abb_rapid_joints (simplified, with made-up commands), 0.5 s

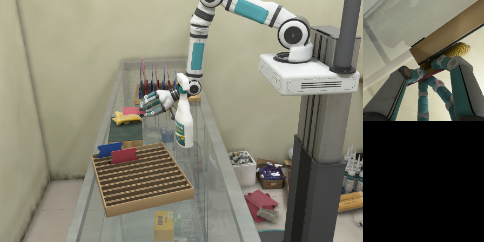R joints 23 60 112 -28 -60 3, 676 -149 64, 92 6 -39, 39 5 92, 2, tips 0 -8 146, 32 -6 147, 4 9 144, -7 7 143, -23 -13 145. Torso joints 966. Base. Camera 591 1444 696, -5 -92 -40, -100 7 -2
MoveAbsJ [23.0,60.2,112.2,-28.2,-60.3,2.6], v10, fine, tool0;
g_MoveTo 2.4;
Set_thumb [0.0,-8.1,145.8];
Set_index [31.7,-6.3,146.9];
Set_middle [4.5,8.7,144.0];
Set_ring [-6.5,7.3,143.2];
Set_little [-23.2,-12.6,145.5];
Set_torso [966.4];
Set_base [0.0,0.0,0.0];

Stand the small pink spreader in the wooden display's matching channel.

MoveAbsJ [22.7,59.8,112.6,-25.4,-59.3,1.8], v30, fine, tool0;
g_MoveTo 0.0;
Set_thumb [0.0,-0.7,144.0];
Set_index [28.0,3.5,143.2];
Set_middle [-3.5,-3.7,134.7];
Set_ring [2.8,-2.2,135.2];
Set_little [-33.9,-4.3,147.1];
